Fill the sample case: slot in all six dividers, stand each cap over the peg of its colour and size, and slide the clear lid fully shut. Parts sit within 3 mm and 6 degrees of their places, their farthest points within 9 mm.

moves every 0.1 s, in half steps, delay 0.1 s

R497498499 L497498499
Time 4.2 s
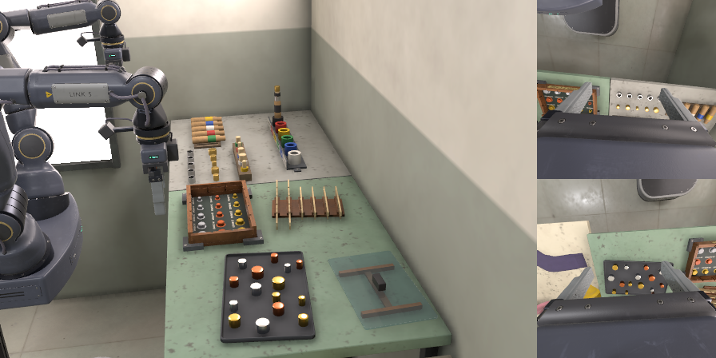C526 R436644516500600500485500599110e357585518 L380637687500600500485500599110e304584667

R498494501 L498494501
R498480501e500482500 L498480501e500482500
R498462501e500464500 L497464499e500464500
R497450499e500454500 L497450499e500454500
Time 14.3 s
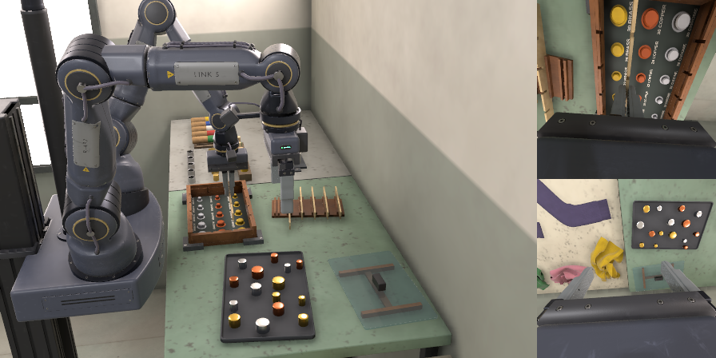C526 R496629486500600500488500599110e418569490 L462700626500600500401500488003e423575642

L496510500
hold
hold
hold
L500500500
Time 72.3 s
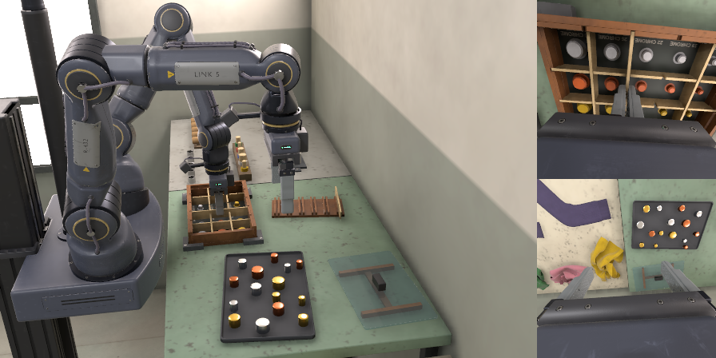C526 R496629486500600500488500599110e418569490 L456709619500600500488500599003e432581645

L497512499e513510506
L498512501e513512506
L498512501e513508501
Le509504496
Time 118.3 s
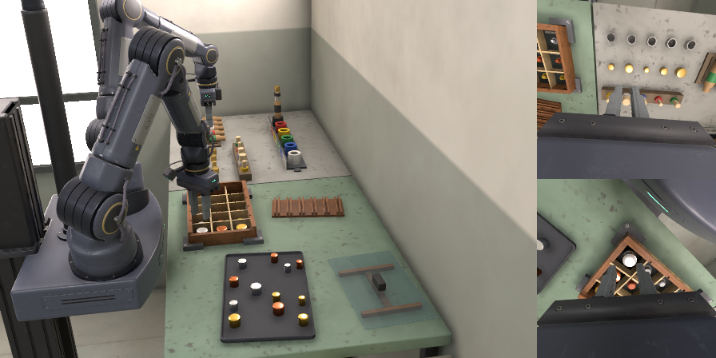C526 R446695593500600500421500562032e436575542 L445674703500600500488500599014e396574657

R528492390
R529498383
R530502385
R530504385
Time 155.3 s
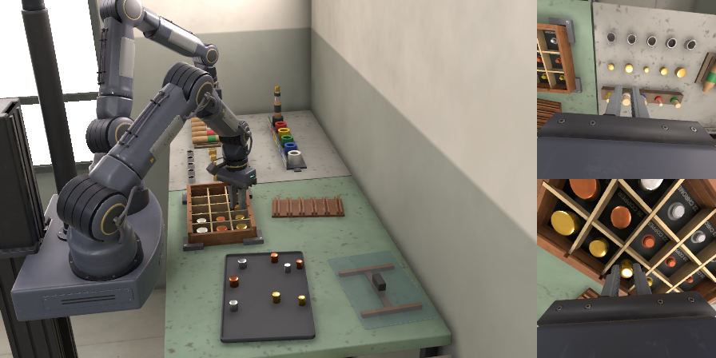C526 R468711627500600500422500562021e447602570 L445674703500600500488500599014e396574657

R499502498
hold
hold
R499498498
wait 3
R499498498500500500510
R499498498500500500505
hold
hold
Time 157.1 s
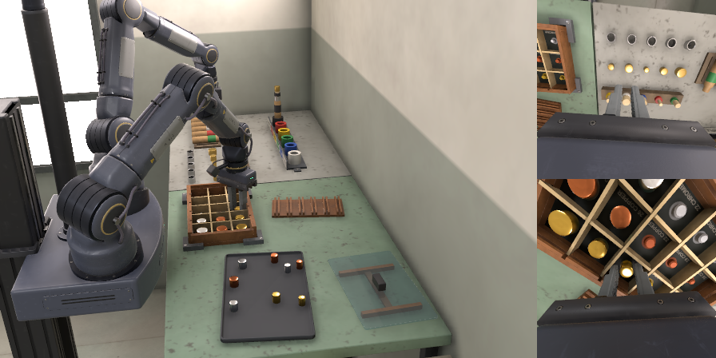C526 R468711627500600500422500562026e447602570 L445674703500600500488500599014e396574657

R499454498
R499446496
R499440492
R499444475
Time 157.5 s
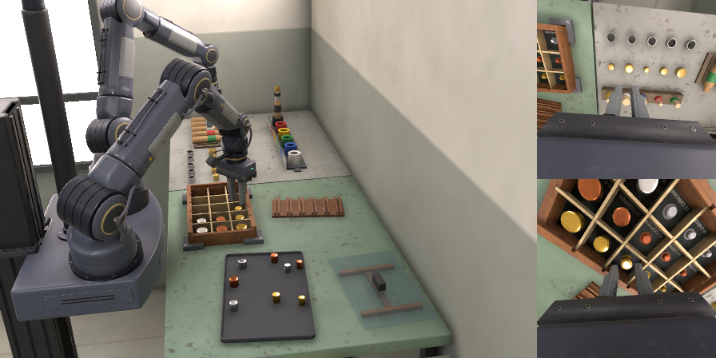C526 R468703627500600500421500562026e446598568 L445674703500600500488500599014e396574657

R497458443
R498476413
R499488393
R499496389
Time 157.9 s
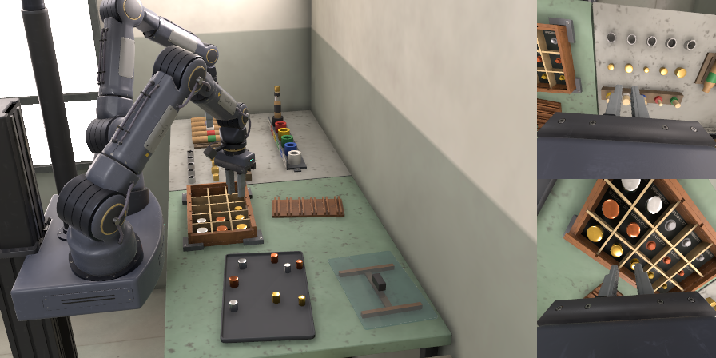C526 R468694617500600500422500562026e445589558 L445674703500600500488500599014e396574657

R499500389
R499502387
R499502387
R499502387
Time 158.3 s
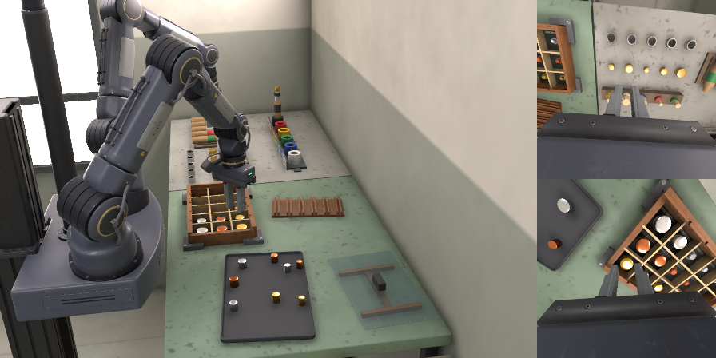C526 R468694591500600500422500562026e444579539 L445674703500600500488500599014e396574657

R499502389
R499504387
R499506387
R497508387
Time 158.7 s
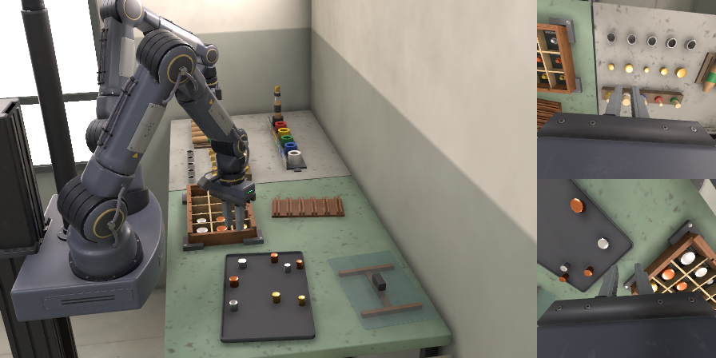C526 R468695571500600500422500562026e443576528 L445674703500600500488500599014e396574657

R498516391
R499528399
R499540421
R498542447
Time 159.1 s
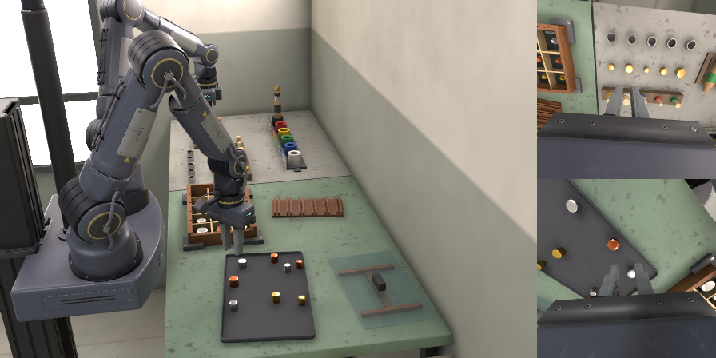C526 R468699548500600500422500562026e442574516 L445674703500600500488500599014e396574657

R498536473
R498524490
R499512496
hold
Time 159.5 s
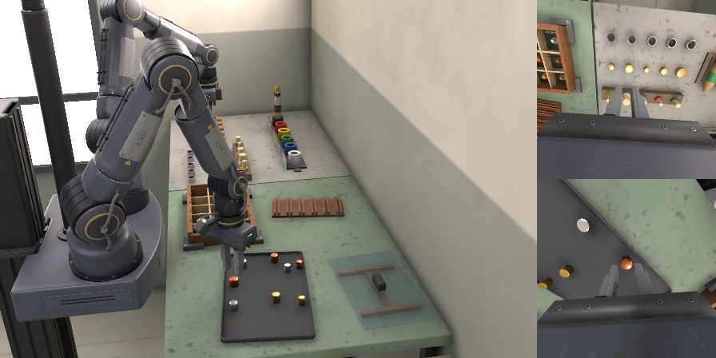C526 R468707541500600500421500562026e447577516 L445674703500600500488500599014e396574657

hold
hold
R499512498502500499507
R499524498
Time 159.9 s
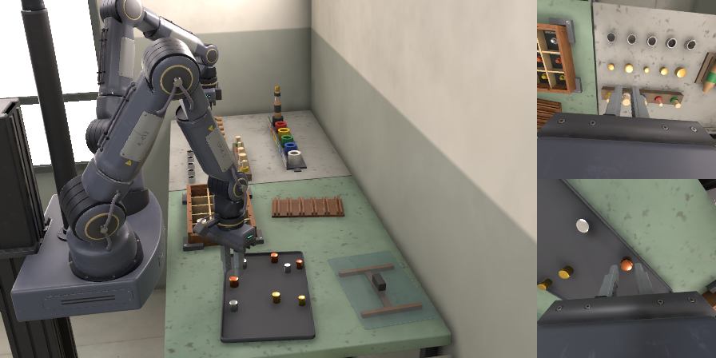C526 R468708541500600500421500562026e448578517 L445674703500600500488500599014e396574657

R497528499
R498524501
R497514499
R499504498
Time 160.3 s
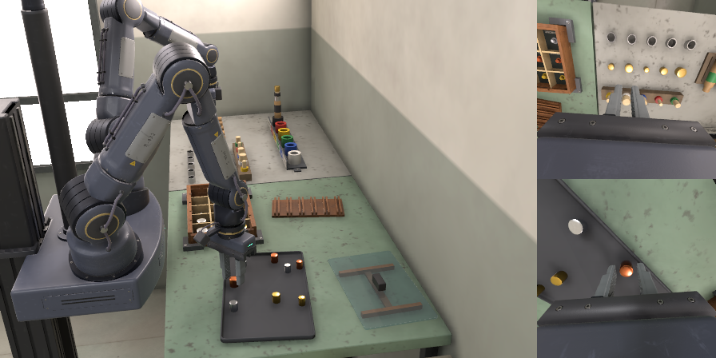C526 R468713541500600500421500562033e452580520 L445674703500600500488500599014e396574657

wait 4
R497500499500500500467
hold
hold
R499498498
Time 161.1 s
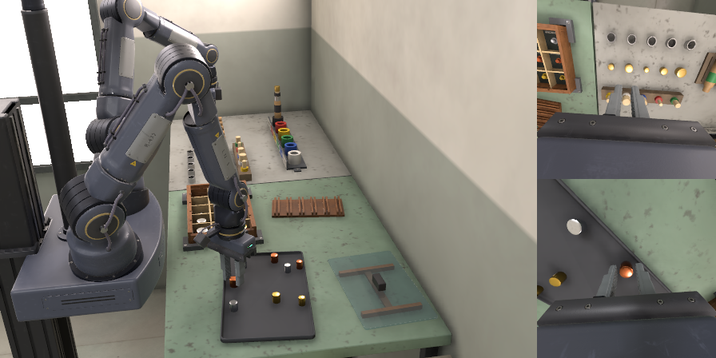C526 R468713541500600500421500562022e452581521 L445674703500600500488500599014e396574657

hold
hold
R499492498
R499478498
R497460499
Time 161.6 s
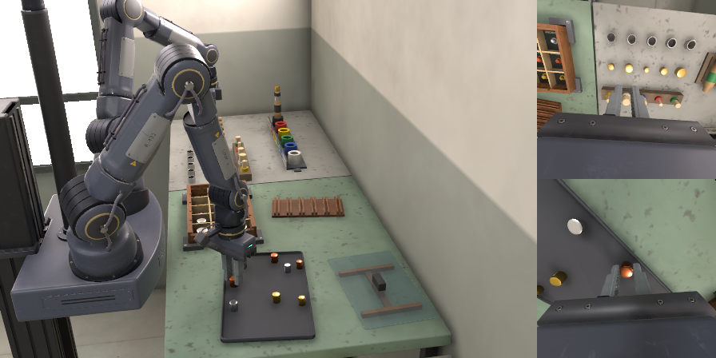C526 R468712541500600500421500562021e451580520 L445674703500600500488500599014e396574657

R497444503
R494442524
R489450554
R485462581
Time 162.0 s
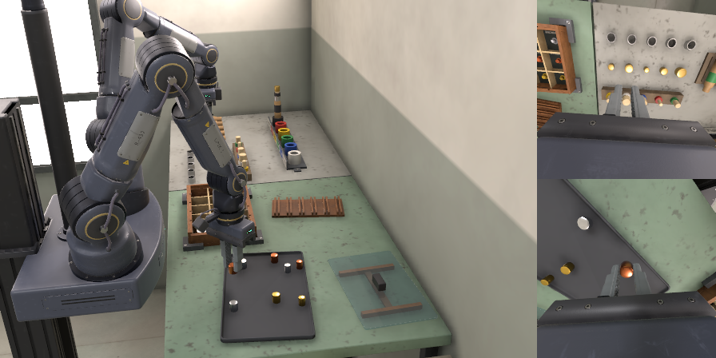C526 R468701545500600500422500562021e442574515 L445673703500600500488500599014e396574657

R482476597
R483488604
R483494604
R481496606
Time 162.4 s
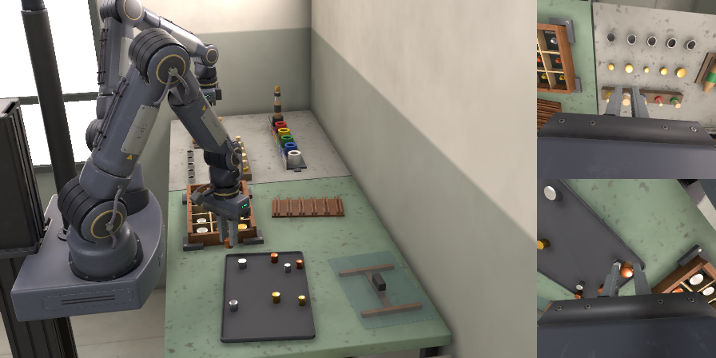C526 R465697565500600500422500562021e442575528 L445674703500600500488500599014e396574657

R479498605
R480500602
R483498604
R483498604
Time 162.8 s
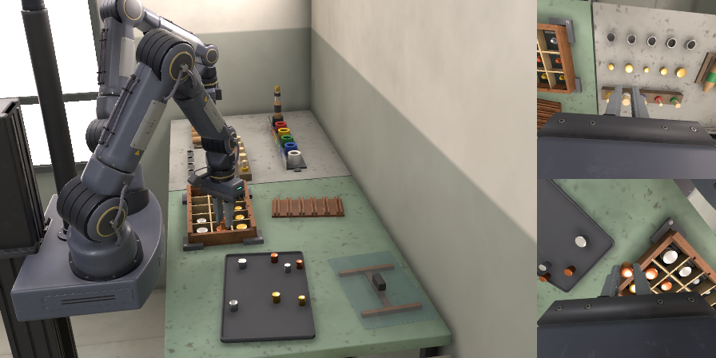C526 R461697587500600500421500562021e442579543 L445674703500600500488500599014e396574657

R481498604
R481500604
R482500602
R485504592
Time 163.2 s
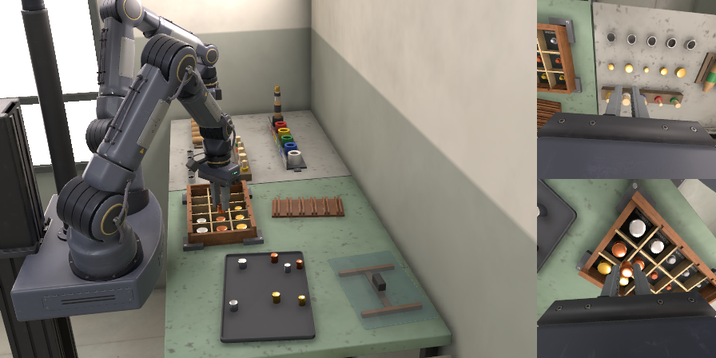C526 R457697610500600500421500562021e440585557 L445674703500600500488500599014e396574657

R486510579
R490516556
R495520530
R495516510
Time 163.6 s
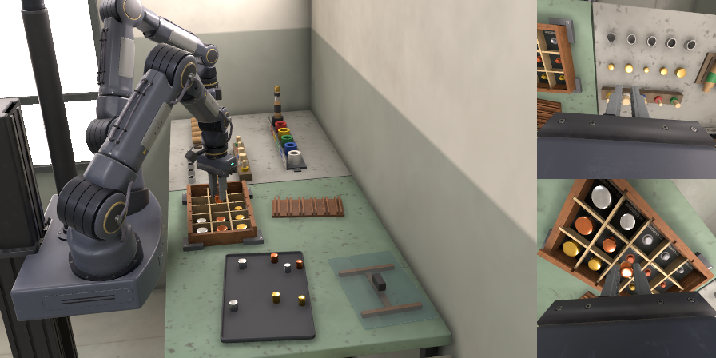C526 R455699624500600500422500562021e439590565 L445674703500600500488500599014e396574657

hold
hold
R499498498
hold
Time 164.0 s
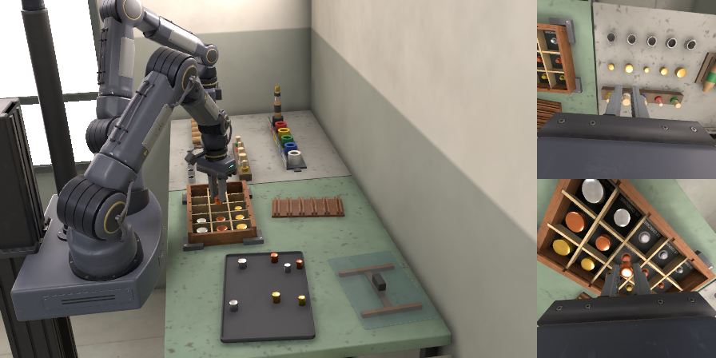C526 R455701625500600500421500562021e439592567 L445674703500600500488500599014e396574657

R499506498
R499520498
R499534498
R499538498
R499536496
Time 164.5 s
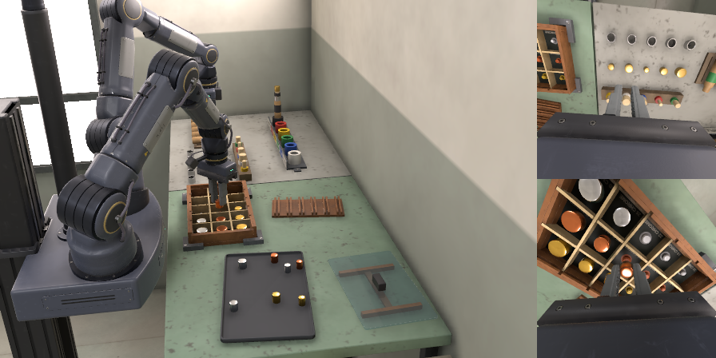C526 R455705626500600500421500562021e440594569 L445674703500600500488500599014e396574657

R497526497
R497516497
hold
R499500498
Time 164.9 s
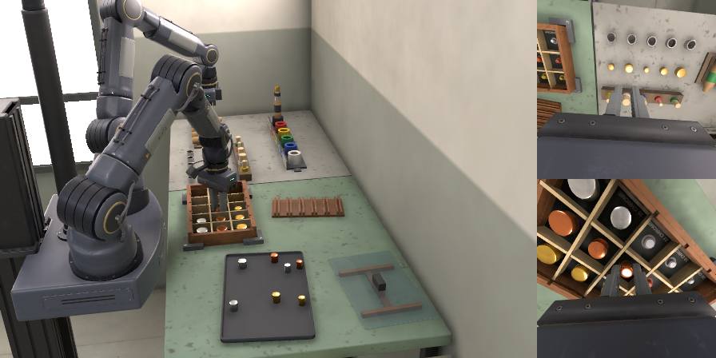C526 R455711625500600500421500562021e441597571 L445674703500600500488500599014e396574657

hold
hold
R497500499499500498510
R497500499499500498505
hold
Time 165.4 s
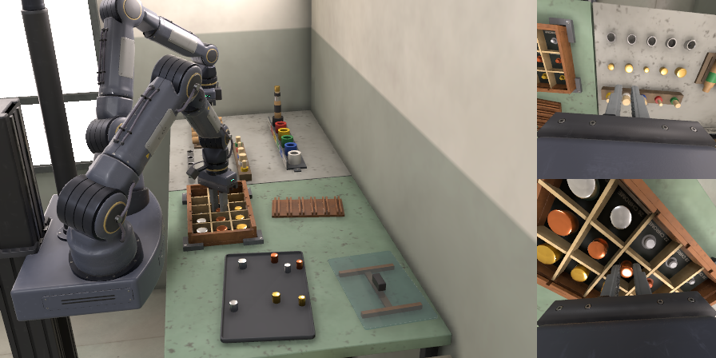C526 R455711626500600500421500562021e441597571 L445674703500600500488500599014e396574657

R499498496
hold
hold
hold
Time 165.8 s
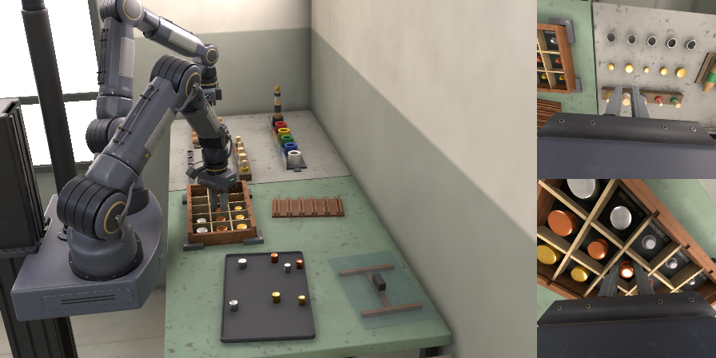C526 R455711625501600500421501562026e441597571 L445674703500600500488500599014e396574657

hold
R499492498
R499480498
R497464499
R497448499
R500440494
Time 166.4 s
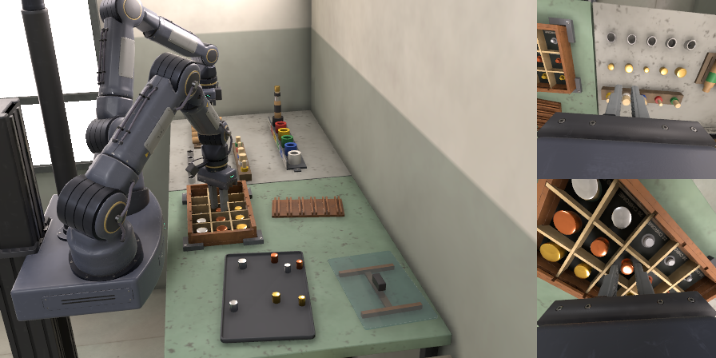C526 R455706625501600500421500562026e439594569 L445674703500600500488500599014e396574657

R503438486
R509450462
R517466429
R526482402
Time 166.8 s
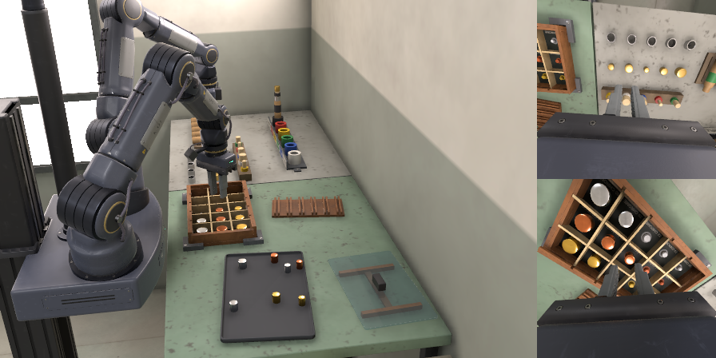C526 R456695621501600500421500562026e439586560 L445674703500600500488500599014e396574657

R529494388
R529500388
R529502388
R529504388
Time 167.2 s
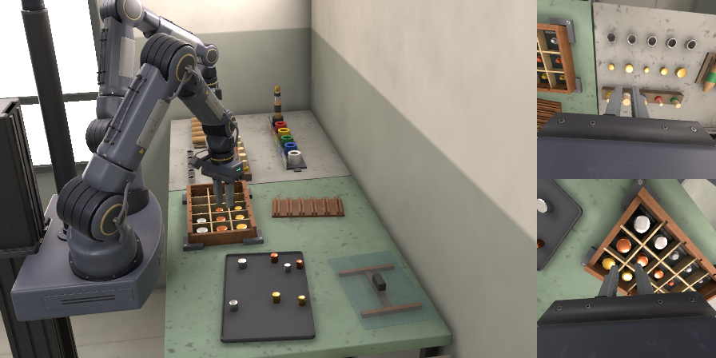C526 R462694598501600500421500562026e442579545 L445674703500600500488500599014e396574657

R530506385
R530510385
R529518388
R525530404
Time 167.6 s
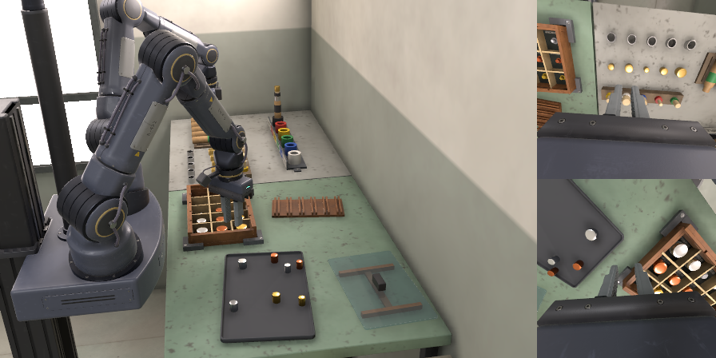C526 R468696577501600500421500562026e444577533 L445674703500600500488500599014e396574657

R519540424
R512544448
R505536474
R500524489
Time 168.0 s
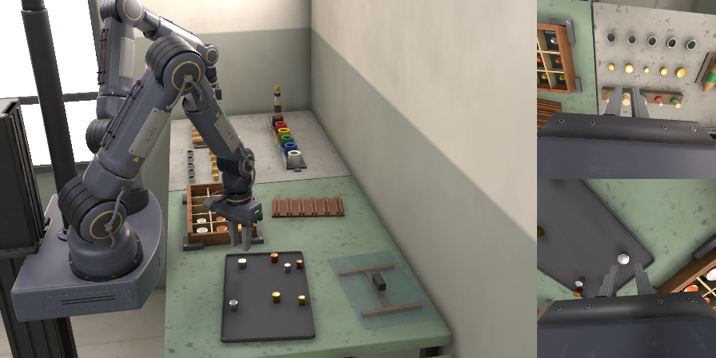C526 R473705561500600500421500562026e449580527 L445674703500600500488500599014e396574657

R499510496500500500500
hold
hold
R497512499500500500507
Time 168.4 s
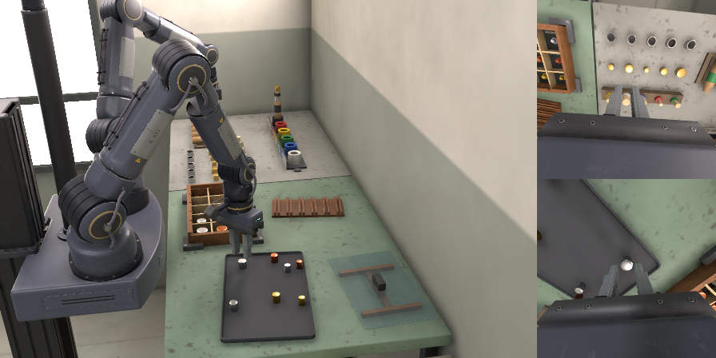C526 R473707560500600500421500562026e450580528 L445674703500600500488500599014e396574657

R497524499
R497530499
R499524498
R497514497
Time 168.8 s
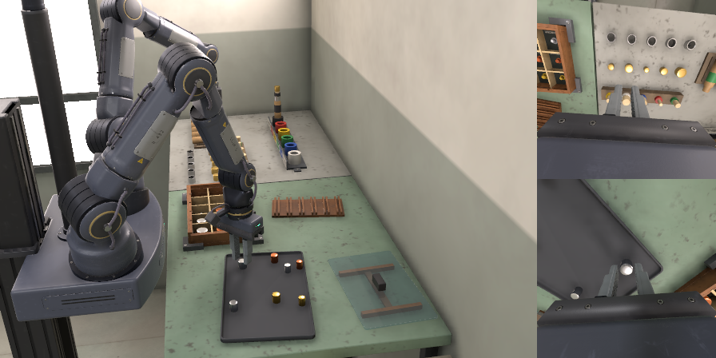C526 R473712560500600500421500562031e452583531 L445674703500600500488500599014e396574657

hold
hold
R499500498
hold
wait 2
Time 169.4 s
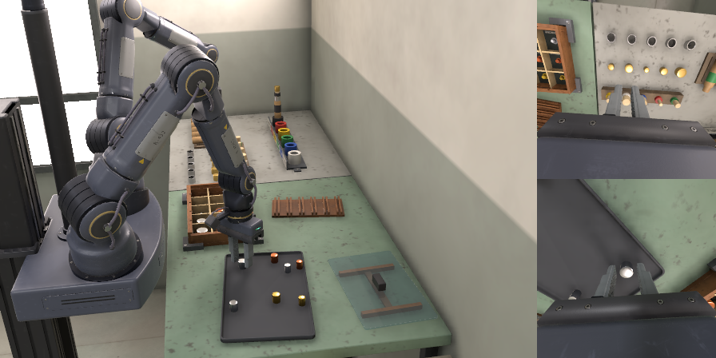C526 R473713560500600500421500562033e454584532 L445674703500600500488500599014e396574657

R497498499500500500467
hold
hold
hold
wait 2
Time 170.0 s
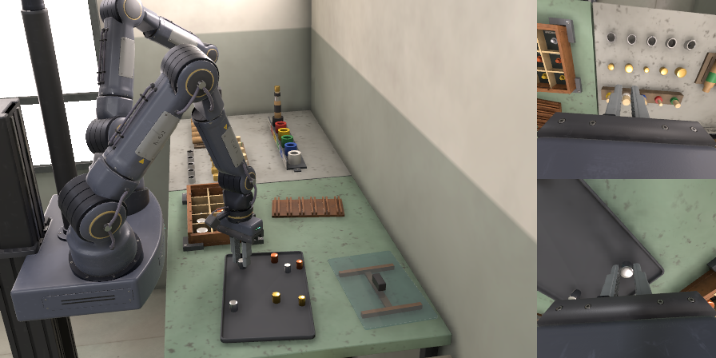C526 R472713560500600500421500562021e453584532 L445674703500600500488500599014e396574657

R499490498
R499474498
R496456501
R494440507
R483440528
